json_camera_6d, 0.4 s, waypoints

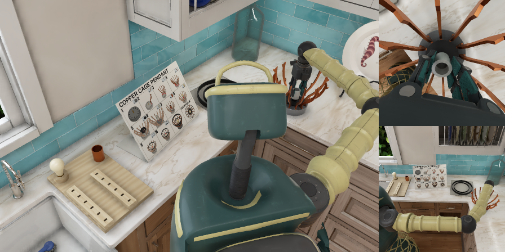R 548 -180 1769, -1 75 66, 99 -6 9, 36. Base. Camera 1143, 1 -75 -66
{"arm": {"position": [0.548, -0.180, 1.769], "rotation": [-0.106, -0.656, 0.747, 0.994, -0.063, 0.087], "gripper": 0.036}, "base": [0.000, 0.000, 0.000]}

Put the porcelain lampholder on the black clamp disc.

{"arm": {"position": [0.547, -0.180, 1.768], "rotation": [0.673, -0.480, 0.563, 0.739, 0.453, -0.498], "gripper": 0.027}, "base": [0.000, 0.000, 0.000]}
